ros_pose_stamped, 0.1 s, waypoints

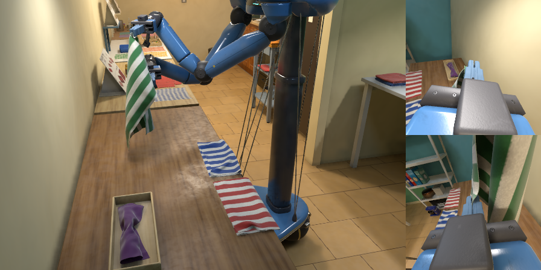R 587 142 1136, 0 99 -17, 100 0 0, 5. L 642 146 1347, 47 88 -11, 88 -47 0, 2. Base. Camera 649 1578 1540, -17 -89 -42, -98 20 -2
right_pose: {position: {x: 0.5867, y: 0.1423, z: 1.1357}, orientation: {x: -0.541, y: -0.541, z: -0.456, w: 0.454}}
right_gripper: {position: 0.0048}
left_pose: {position: {x: 0.6421, y: 0.1457, z: 1.3471}, orientation: {x: -0.638, y: -0.382, z: -0.573, w: 0.345}}
left_gripper: {position: 0.0021}
base: {forward: 0.0000, left: 0.0000, turn_left: 0.000}

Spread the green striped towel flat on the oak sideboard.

right_pose: {position: {x: 0.5867, y: 0.1422, z: 1.1357}, orientation: {x: -0.542, y: -0.541, z: -0.458, w: 0.452}}
right_gripper: {position: 0.0001}
left_pose: {position: {x: 0.6420, y: 0.1461, z: 1.3471}, orientation: {x: -0.639, y: -0.381, z: -0.574, w: 0.344}}
left_gripper: {position: 0.0000}
base: {forward: 0.0004, left: 0.0003, turn_left: 0.000}
